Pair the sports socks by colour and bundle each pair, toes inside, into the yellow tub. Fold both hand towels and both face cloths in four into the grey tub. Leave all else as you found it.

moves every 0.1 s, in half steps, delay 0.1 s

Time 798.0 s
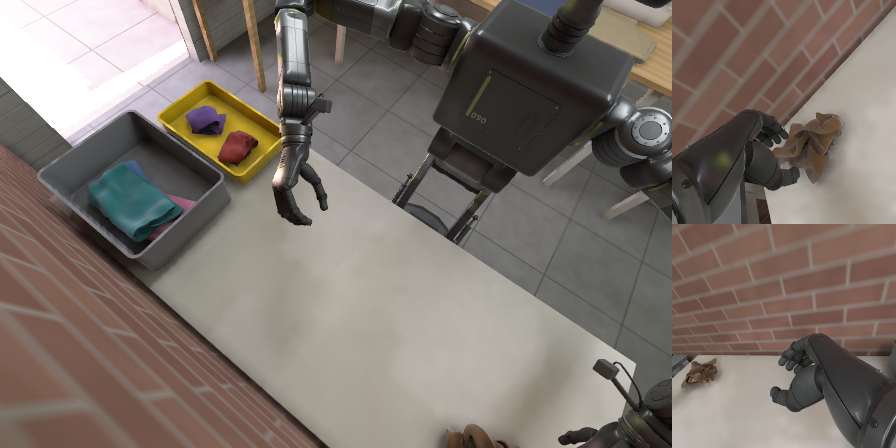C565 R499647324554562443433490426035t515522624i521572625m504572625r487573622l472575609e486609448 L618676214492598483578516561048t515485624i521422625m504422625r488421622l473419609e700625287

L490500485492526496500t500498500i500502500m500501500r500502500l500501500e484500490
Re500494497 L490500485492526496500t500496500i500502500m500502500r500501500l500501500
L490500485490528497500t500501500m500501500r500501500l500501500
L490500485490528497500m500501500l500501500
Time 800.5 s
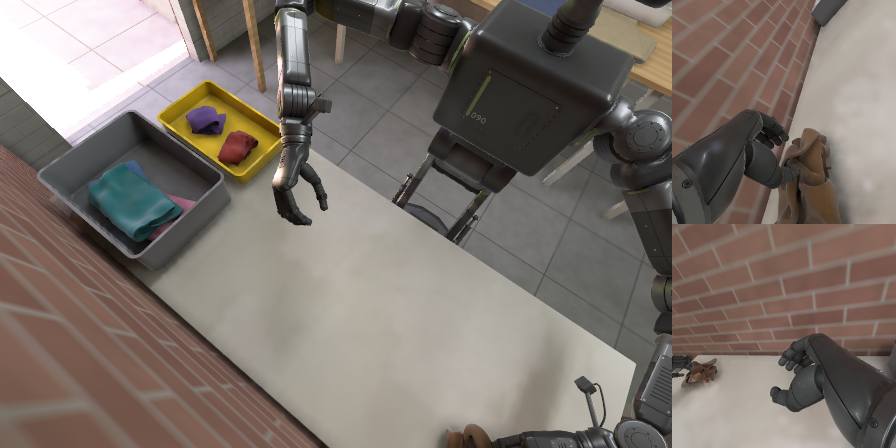C565 R499647324554562443433490426035t515522624i521572625m504572625r487573622l472575609e486608447 L602694213466590473594534494040t515481624i521426625m504426625r488425622l473423609e684643284

L492530503e487512500
L490528497e482512499
L488528494e474518500
L487526490e470516498
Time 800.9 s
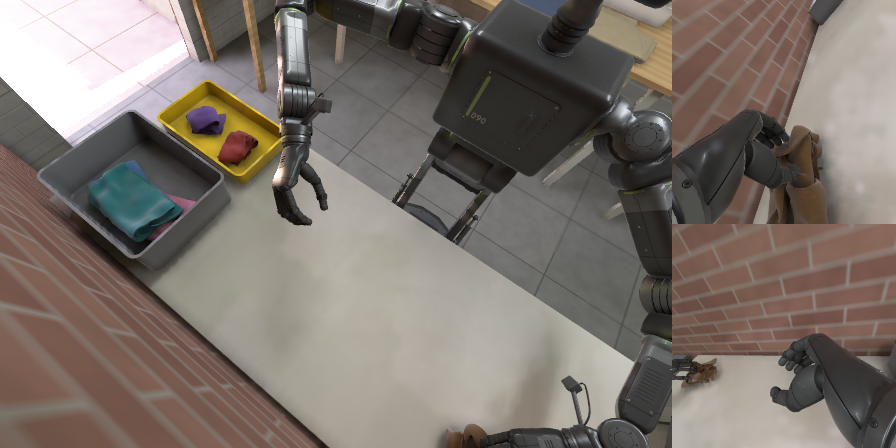C565 R499646324554562442433490426035t515522624i521572625m504572625r487573622l472575609e486608447 L600701213465590473594534494040t515481624i521426625m504426625r488425622l473423609e681646284

L488522489e471512495
L494510492
L499504498
hold
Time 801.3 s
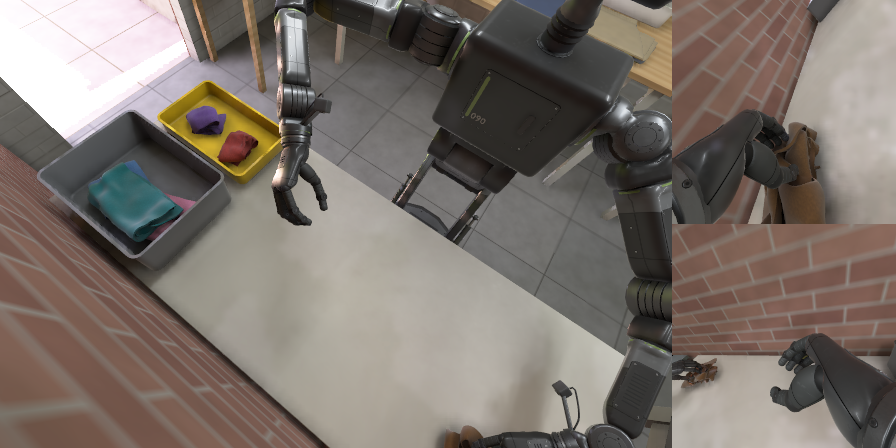C565 R499647324554562443433490426035t515522624i521572625m504572625r487573622l472575609e486608448 L598705211465590473594534494040t515480624i521426625m504426625r488425622l473423609e676649283

Lt500498500i500502500m500503500r500503500l500503500
Lt500493499i500504500m500502500r500506500l500507500
L498498501t501484497i500508499m500504499r500506500
Lt501481496i500510498m500505499r500505500l500505500
Lt501489497i500507498r500504500l500504500
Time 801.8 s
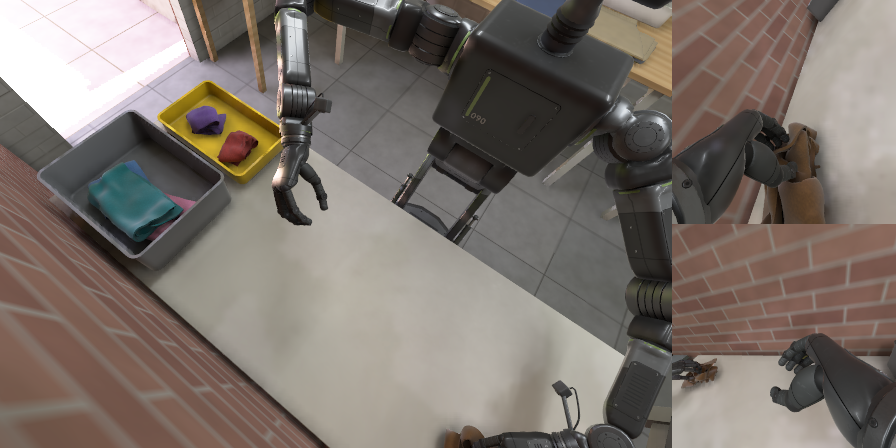C565 R499647324554562442433490426035t515522624i521572625m504572625r487573622l472575609e486608448 L598705211466590473594534494029t515474624i521430625m504428625r488430622l473429609e676649283

Lt500497500i500503500m500504500r500505500l500504500
L500496500498500501500t499504502i500500501r500504500l500504500
Lt499503501r500503500l500503500
L500498503t500499500i500502500m500502500r500503500l500503500
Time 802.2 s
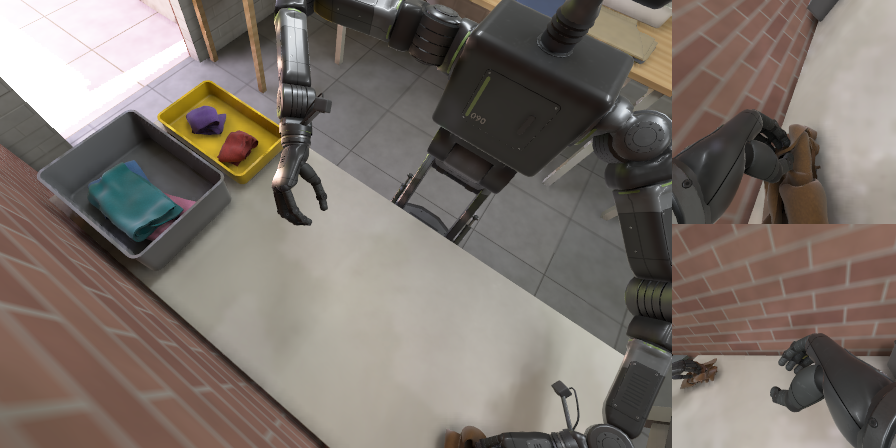C565 R499647324554562442433490426035t515522624i521572625m504572625r487573622l472575609e486608448 L597705211465590473594534494014t516464622i521437624m504433625r488436622l473433609e676649283

Lt500500501r500503500l500503500
L498498501t500496499i500504499m500503500
Lt501492498i500505499m500504500r500502500l500502500
L498498501t502484494i500509497m500506498r500502500l500502500
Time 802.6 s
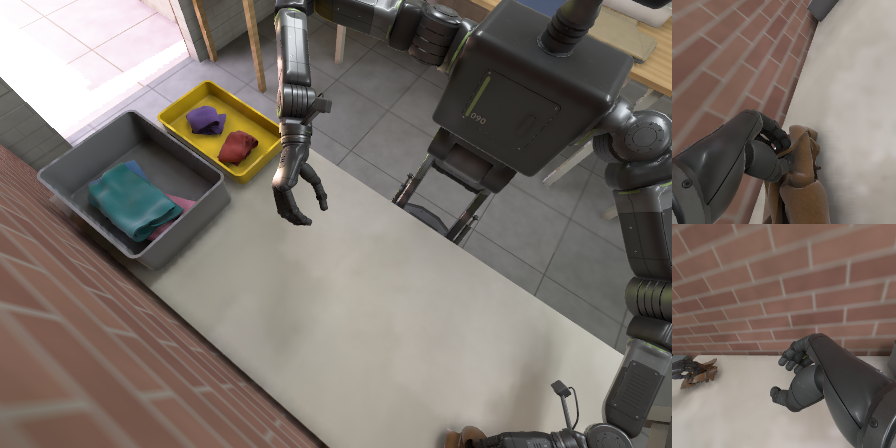C565 R499647324554562443433490426035t515522624i521572625m504572625r487573622l472575609e486608447 L597705211465590473594535494012t516464623i521439624m504435625r488439622l473437609e676649283

Lt502485494i500509497m500506498
L498498501t502480491i499513496m500507498r500502500l500502500
Lt502480490i499513495
L498498501t503479490i499515495m501505499r500502500l500502500
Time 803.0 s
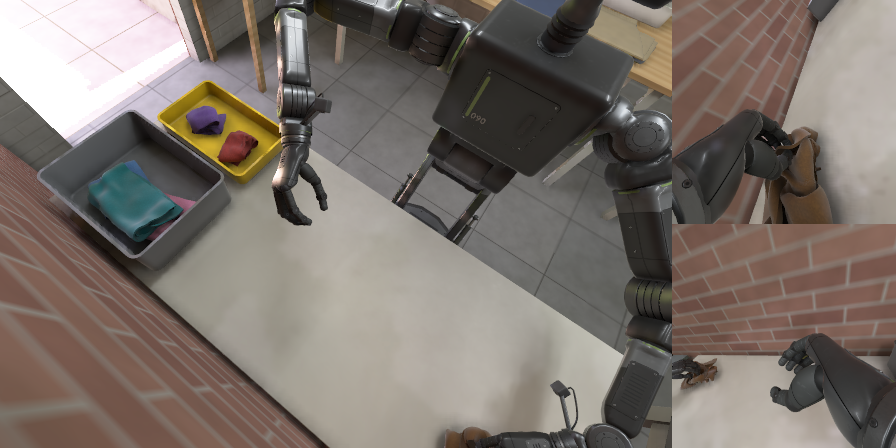C565 R499647324554562443433490426035t515522624i521572625m504572625r487573622l472575609e486608447 L597705211465590473594534494000t516457621i521441624m504442623r488441622l473439609e675649283

Lt503478489i500516494m501505499r500503500l500503500
L498498501t503477488i500517493
Li499518493m500506498r500503500l500503500
Lt503476487
hold
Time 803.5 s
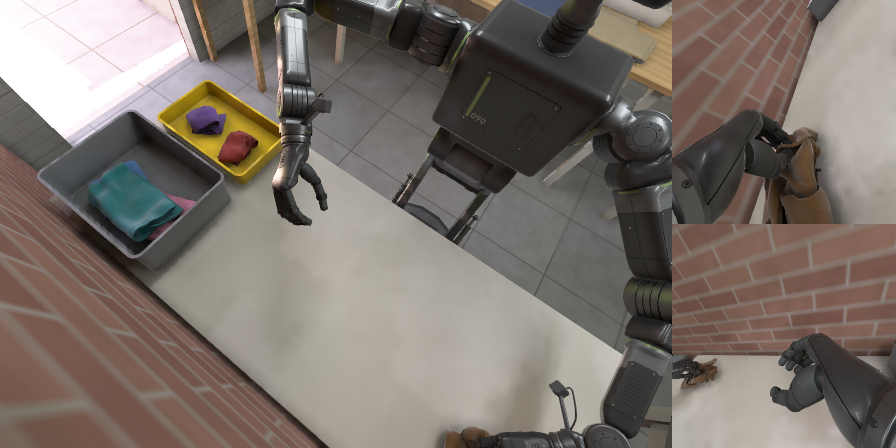C565 R499647324554562443433490426035t515522624i521572625m504572625r487573622l472575609e486608447 L596705211465590473594535494000t516456621i521441625m504444624r488445622l473443609e675649283

Li500519493m500506498r500501500l500501500
Lr500501500
Lt503475487m501507497l500501500
Li498519492r500502500l500502500
Lt503474487
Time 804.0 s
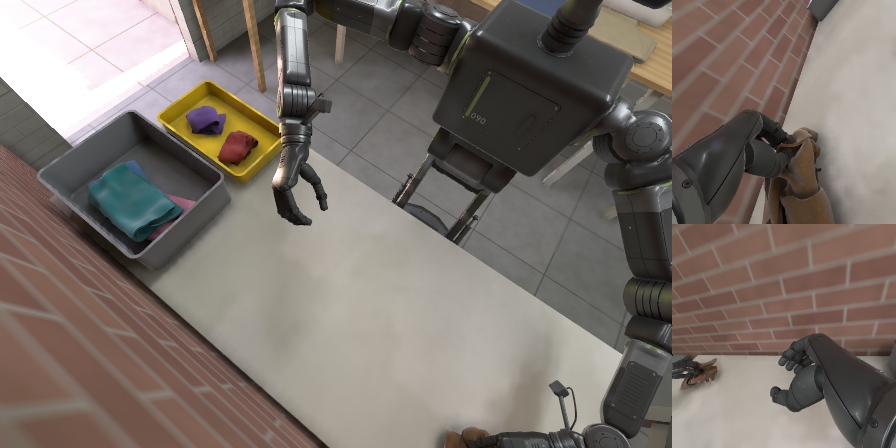C565 R499647324554562442433490426035t515522624i521572625m504572625r487573622l472575609e486608447 L596705211465590473594535494000t516456621i523442625m504445624r488447622l473445609e675649283

Lm500507497
hold
Li495519492m500508497
Lr500501500
hold
Lt503475486i496520491m500508496l499501500
L500492503
L500482503l500501500
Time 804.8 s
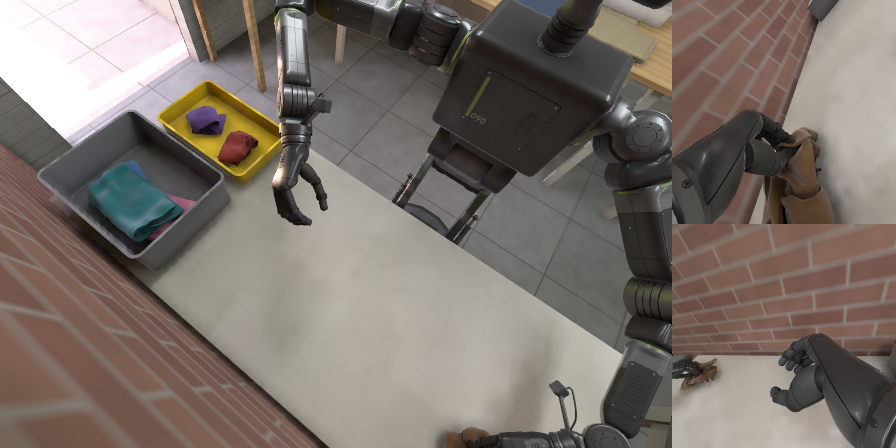C565 R499647324554562442433490426035t515522624i521572625m504572625r487573622l472575609e486608447 L596705211465590473594535494000t516455622i523442626m504445624r488449622l473447609e675649283

L501470502
L502464503
L502462503
L502458503
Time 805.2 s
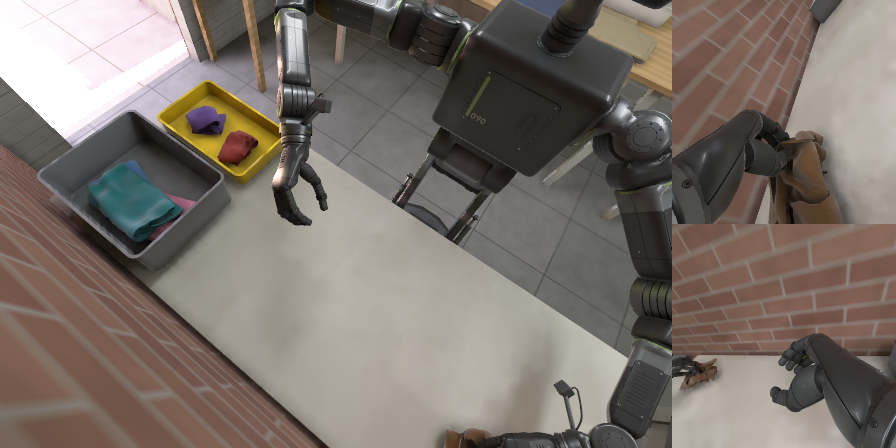C565 R499647324554562443433490426035t515522624i521572625m504572625r487573622l472575609e486608447 L596700211465590473594534494000t516455622i523442626m503445624r488449622l473448609e677647282

L504454505
L504452505
L502448506503498500500
L502444509504496502500e523466497
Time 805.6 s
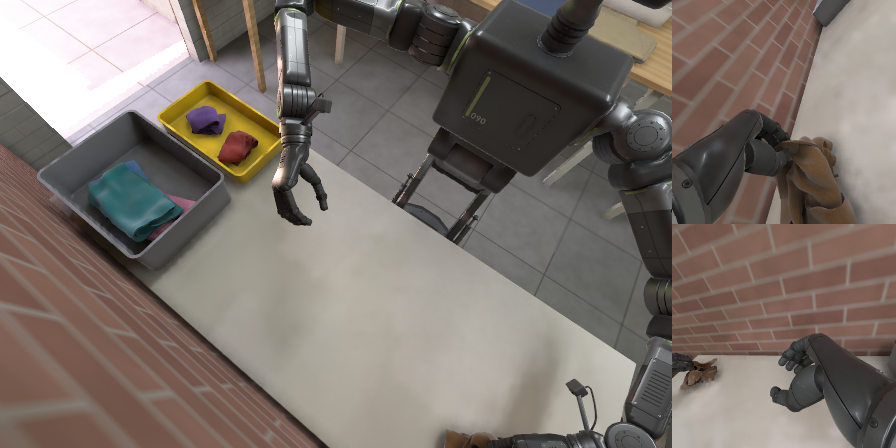C565 R499647324554562443433490426035t515522624i521572625m504572625r487573622l472575609e486608447 L597691212465590472594534494000t516455622i523442626m503445624r488449622l473448609e681643282

L503440510504494502500e526464497
L503436510504492502500
L502432512507490502500
L502428512507490502500
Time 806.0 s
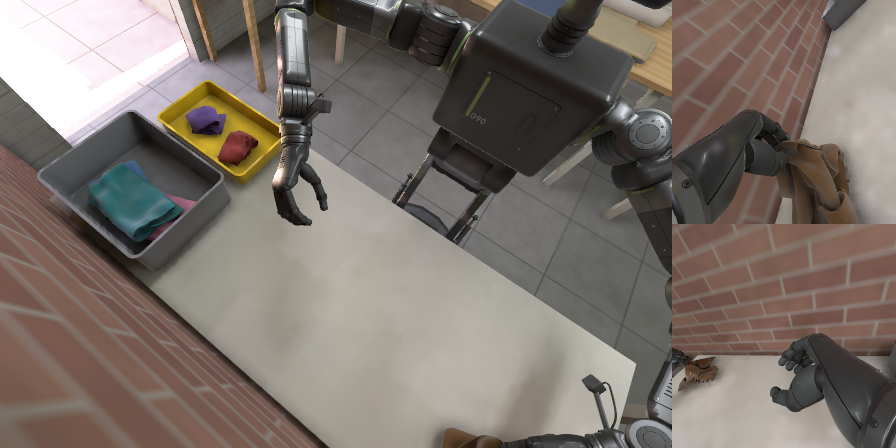C565 R499647324554562443433490426035t515522624i521572625m504572625r487573622l472575609e486608447 L597680214465590474593536499000t516455622i523442626m503445624r488449622l473448609e686636282

L503428513507490502500
L502428516507488505500
L502426516507486505500
L501426517507488502500
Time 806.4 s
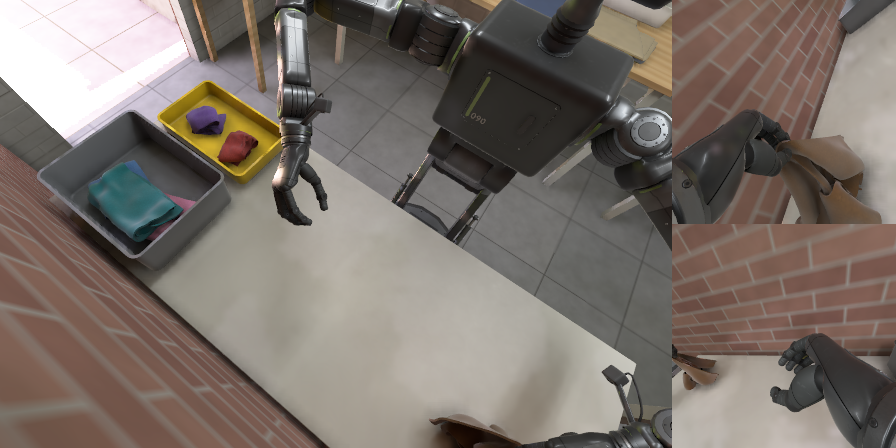C565 R499647324554562443433490426035t515522624i521572625m504572625r487573622l472575609e486608447 L597665216465590475592538508000t516455622i523442626m503445624r488449622l473448609e691630282

L501426517507488502500
L502428519507488502500
L501428520507488502500e512468503
L500428523507488502500
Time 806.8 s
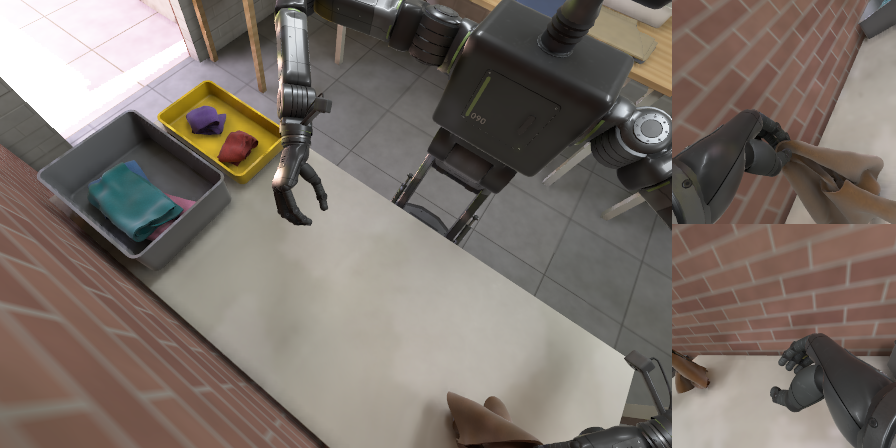C565 R499647324554562443433490426035t515522624i521572625m504572625r487573622l472575609e486608447 L598650220466591476590539518000t516455622i523442626m503445624r488449622l473448609e694624283

L497424525507486502500
L496420531507486502500
L495416535507486502500
L493416539507484502500
